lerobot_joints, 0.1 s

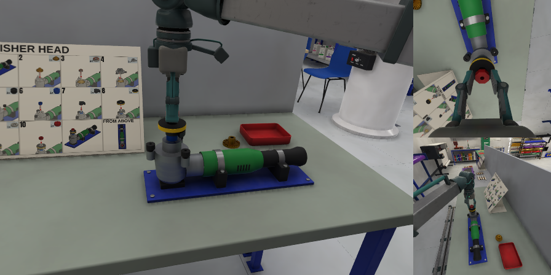R joints 38 96 226 226 0 -95 151, 762 -562 187, 0 0 -100, 16 99 0, 36. Torso joints 687. Base. Camera 846 -4 403, -25 -86 -44, -97 25 7
{"j1.pos": 38.3, "j2.pos": 95.5, "j3.pos": 225.7, "j4.pos": 225.7, "j5.pos": 0.0, "j6.pos": -95.5, "j7.pos": 150.8, "grip.pos": 38, "t1.pos": 686.6, "forward.pos": 0.0, "left.pos": 0.0, "turn_left.pos": 0.0}

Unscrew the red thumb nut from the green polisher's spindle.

{"j1.pos": 38.3, "j2.pos": 95.5, "j3.pos": 225.6, "j4.pos": 225.6, "j5.pos": 0.0, "j6.pos": -95.4, "j7.pos": 153.8, "grip.pos": 25, "t1.pos": 686.6, "forward.pos": -0.2, "left.pos": 0.0, "turn_left.pos": 0.0}
